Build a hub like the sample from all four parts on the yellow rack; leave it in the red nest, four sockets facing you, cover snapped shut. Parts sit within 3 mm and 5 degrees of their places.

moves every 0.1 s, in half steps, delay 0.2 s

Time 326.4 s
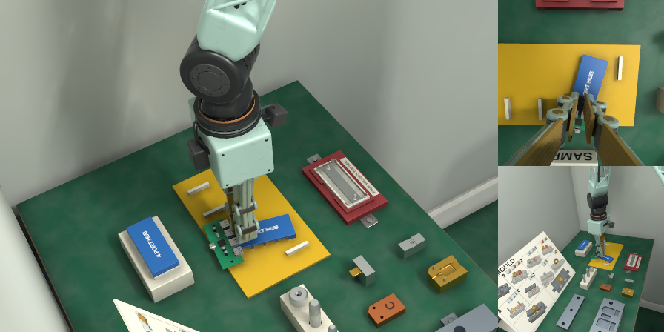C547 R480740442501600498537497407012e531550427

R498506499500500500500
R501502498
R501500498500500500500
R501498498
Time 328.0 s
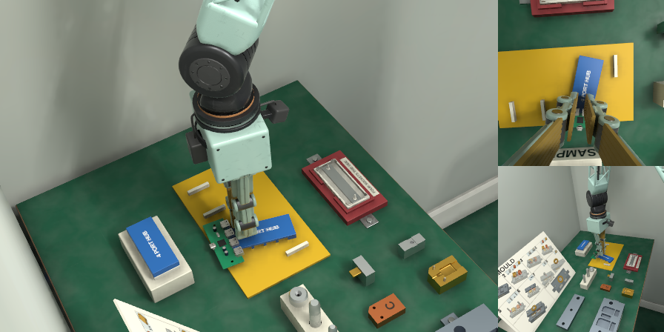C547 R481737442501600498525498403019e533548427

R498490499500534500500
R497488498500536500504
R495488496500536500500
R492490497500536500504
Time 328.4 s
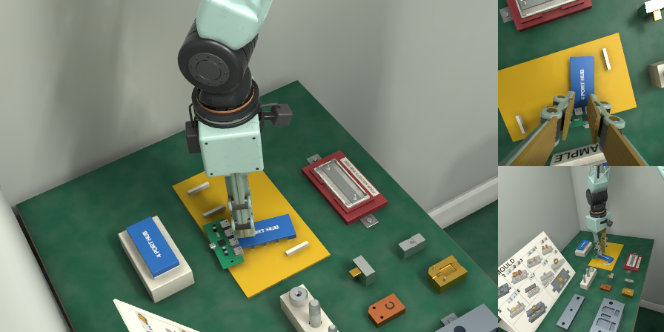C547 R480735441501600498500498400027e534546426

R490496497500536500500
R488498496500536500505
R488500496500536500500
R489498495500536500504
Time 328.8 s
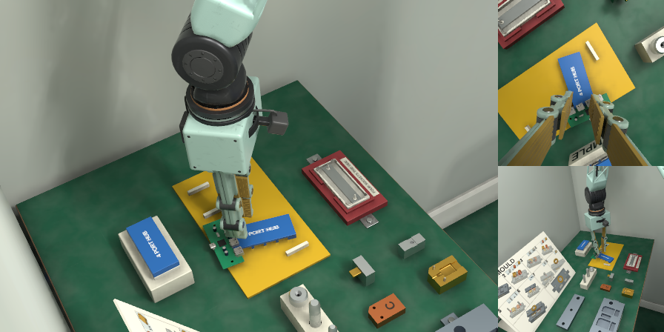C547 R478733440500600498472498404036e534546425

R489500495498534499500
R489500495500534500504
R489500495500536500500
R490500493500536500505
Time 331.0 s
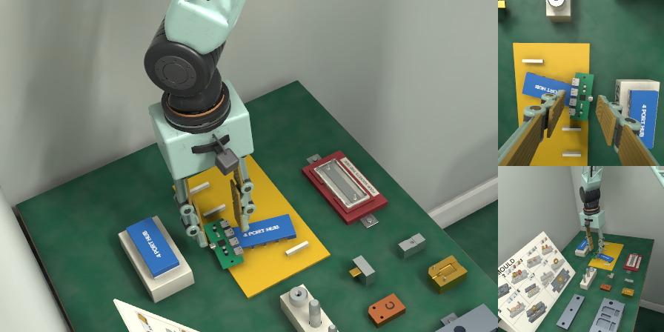C547 R470733437499600498407498463056e531549423

R500518500
R499518502
R499516502
R500516500500498500500
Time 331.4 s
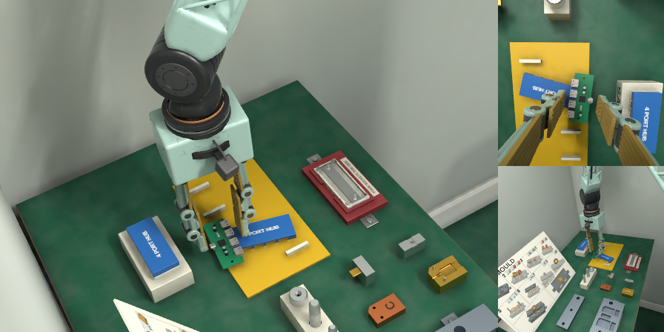C547 R470737437499600498407498463056e529551424

R501512498
R500506500
R500502500
hold
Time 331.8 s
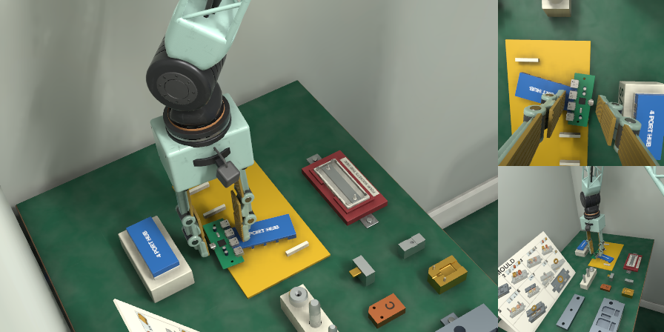C547 R470740437499600498407499463056e528553424

R500500500500500500480
R500500500
hold
hold
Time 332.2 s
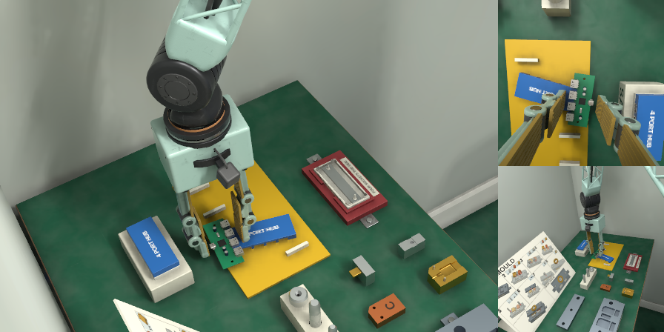C547 R470740437499600498407499463043e528553424

hold
hold
R500500500499500502490
hold
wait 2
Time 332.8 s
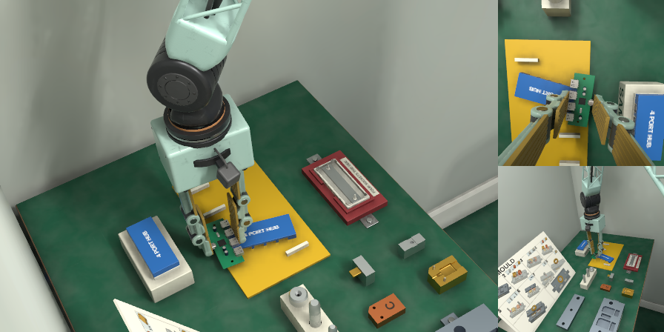C547 R470740437499600498407498463043e528553424

hold
hold
R500504500500500503500
R498508499499500504500
R498508499496500505500
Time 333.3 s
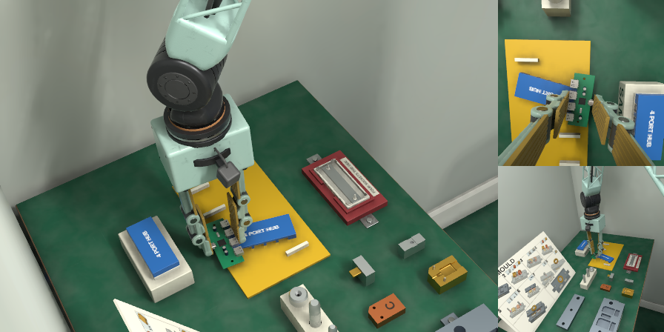C547 R470740437499600498407498463043e528553424

R497510500496500505500
R496510499496500505500
R494512498498500506500
R492512497
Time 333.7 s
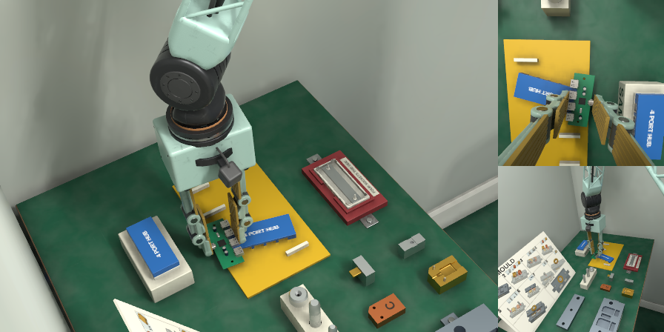C547 R470740437498600497407497463043e528553425

R488512496497500508500
R485512497
R484514495496500509500
hold
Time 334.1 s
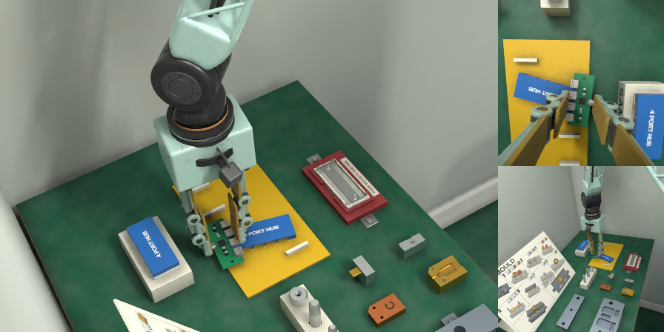C547 R469740437497600497407497463043e528553425

R482514494
hold
hold
hold
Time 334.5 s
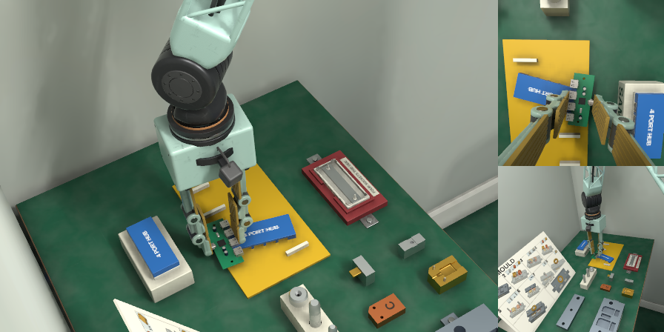C547 R469740437497600497407497464043e528553425

hold
hold
hold
hold
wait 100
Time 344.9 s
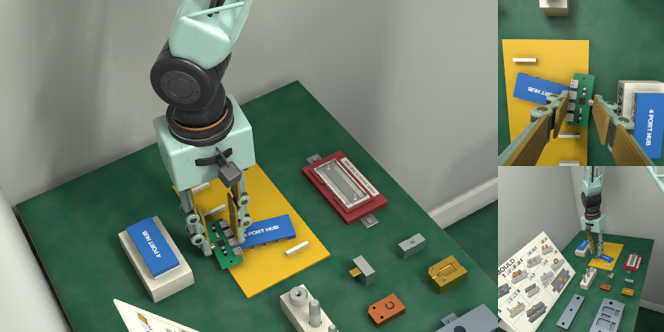C547 R469740437497600497407497464043e528553425

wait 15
R483514493
R482514491
R480512493496500509500
hold
hold
hold
hold
hold
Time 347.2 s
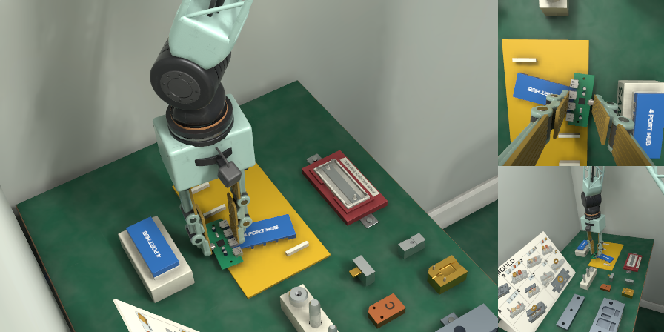C547 R469740437497600497407497464043e528553425

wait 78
R480512493
hold
hold
hold
hold
hold
hold
hold
hold
hold
hold
hold
hold
hold
hold
hold
hold
hold
hold
hold
hold
hold
hold
hold
hold
hold
hold
hold
hold
hold
hold
hold
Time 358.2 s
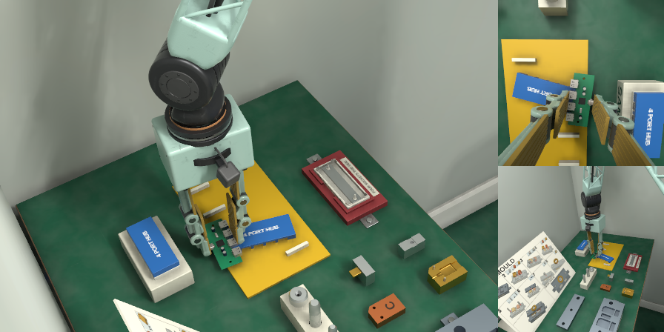C547 R469740437497600497407497464043e528553425

hold
hold
hold
hold
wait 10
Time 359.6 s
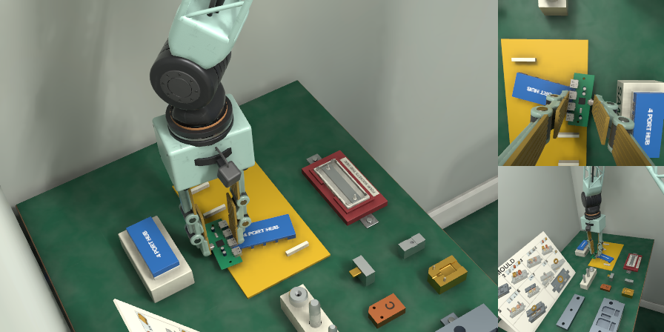C547 R469740437497600497407496464043e528553425

hold
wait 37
R480512493
hold
hold
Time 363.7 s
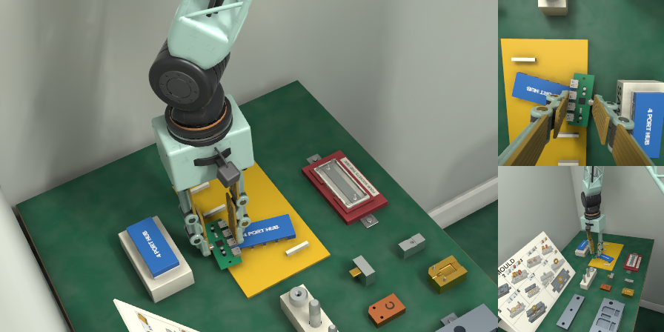C547 R469740437497600497407496464043e528553424

hold
R480514493
hold
hold
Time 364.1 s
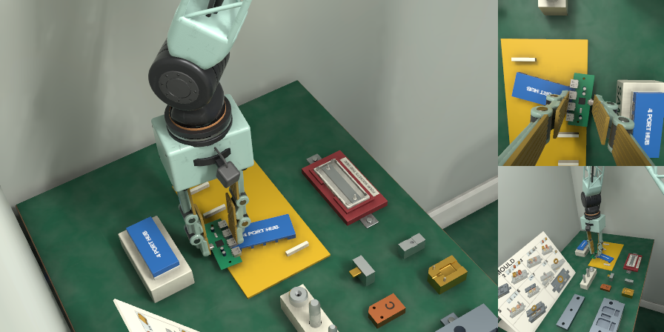C547 R469740437497600497407497464043e528553424

hold
hold
hold
hold
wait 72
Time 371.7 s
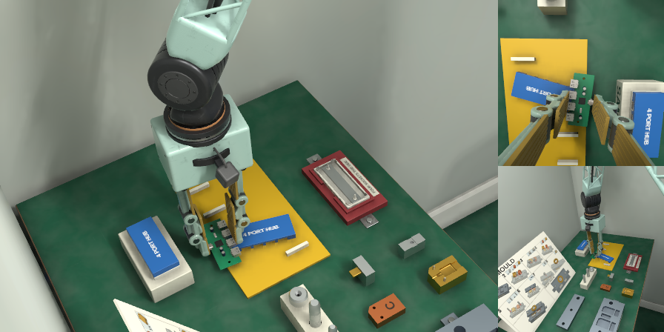C547 R468740437497600497407497463043e528553424

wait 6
R482514491
R480514493
hold
hold
hold
hold
hold
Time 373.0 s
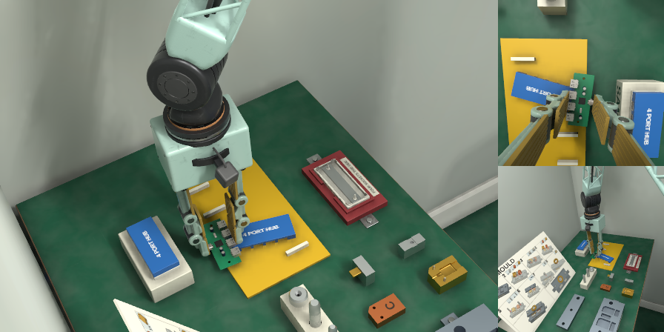C547 R468740437497600497407497463043e528553424

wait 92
R482514494
hold
hold
hold
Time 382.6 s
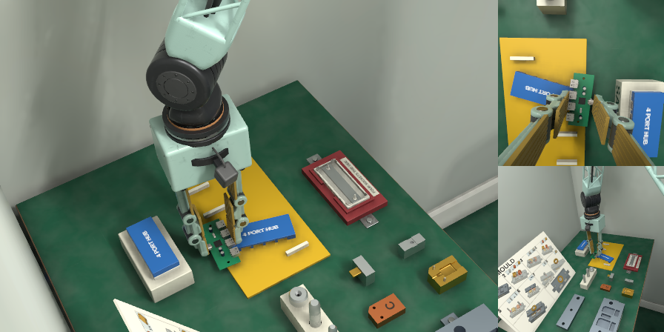C547 R468740437497600497407496463043e527554424

hold
hold
hold
hold
hold
hold
hold
hold
hold
hold
hold
hold
hold
hold
hold
hold
hold
hold
R483514493
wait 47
R486512495497502508500
R489512495498500506500
R492510497498500503500
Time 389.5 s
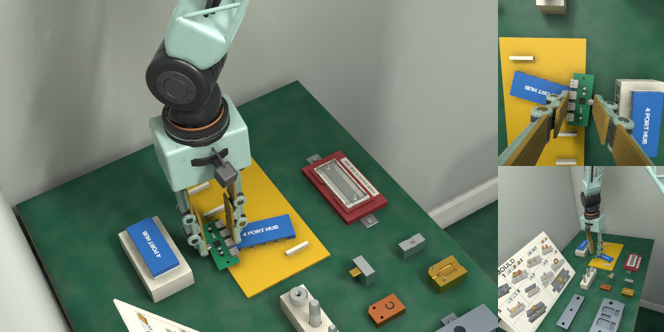C547 R468740437497600497407497463043e527554424

R497508498499500502500
R498506499499498502500
R501506498502498501515
R500504500500500500504
